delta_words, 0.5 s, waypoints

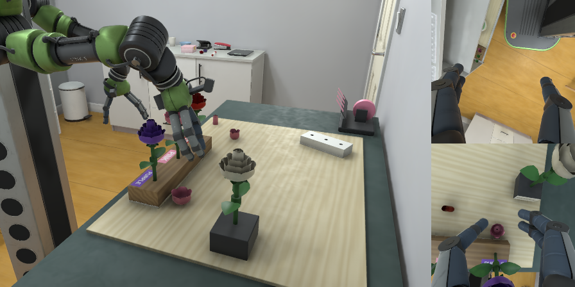R -37 313 656, 36 91 -22, -15 -18 -97, 51, tips 0 -35 146, 12 33 147, -12 34 147. L -326 439 1172, 15 99 0, -99 15 1, 126, tips 0 75 145, 12 -74 147, -12 -74 147. Base. Camera 1308, 0 42 91, 100 0 0

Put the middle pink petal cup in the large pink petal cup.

R left 9 down 89 near 1 tipaway 17 cw 19 tipleft 20 open 1t500500500i500500500m500500500 L right 0 B500500500
